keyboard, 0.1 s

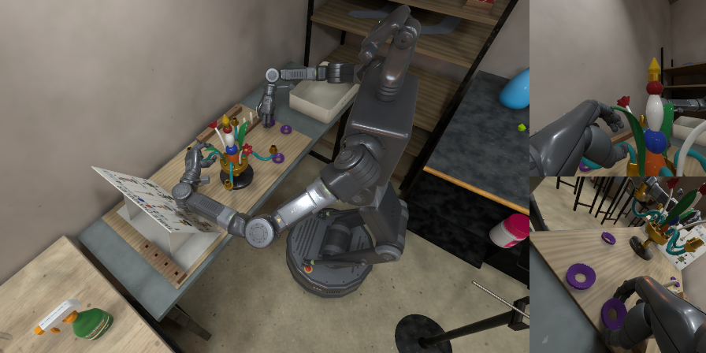R -20 997 1080, 0 100 0, -33 0 -94, 53, tips 15 12 125, 24 80 125, 7 80 125, -10 41 66, -21 39 59. L -242 822 728, 49 49 72, 39 62 -68, 26, tips 15 -26 124, 24 -67 125, 7 -68 125, -10 -40 66, -21 -39 60. Base. Camera 1876, -4 80 59, 100 4 0

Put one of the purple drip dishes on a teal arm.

R> x17 L> x1
